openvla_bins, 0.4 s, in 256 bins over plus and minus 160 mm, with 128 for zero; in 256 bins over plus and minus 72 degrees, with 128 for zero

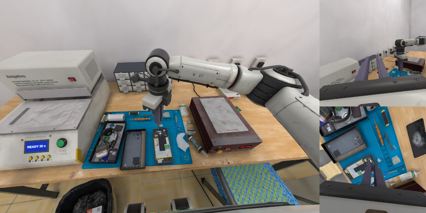R -6 61 480, 0 70 72, 50 -62 61, 9. L -370 -53 225, 62 -57 54, 79 44 -43, 24. Base. Head -5 46. Camera 479, 0 -70 -72

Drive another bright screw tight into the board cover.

128 128 128 128 191 193 0 128 128 128 128 128 128 48 128 128 128 128 128
